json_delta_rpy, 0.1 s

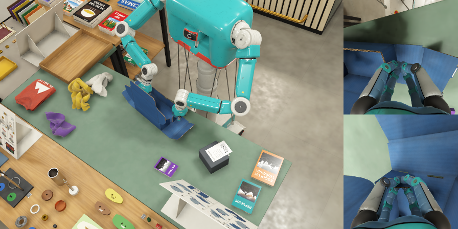R 443 -121 48, 44 -4 -90, -57 76 -31, 0, tips 0 -6 123, 7 0 122, 0 8 123, -8 0 123. L 378 129 56, 1 -21 -98, -72 68 -15, 0, tips 0 6 124, 8 0 124, 0 -6 125, -8 0 124. Base. Camera 994 894 1501, -34 -46 -82, -72 69 -8

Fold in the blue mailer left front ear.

{"left": {"position": {"x": 0.2, "y": -14.2, "z": 0.7}}}
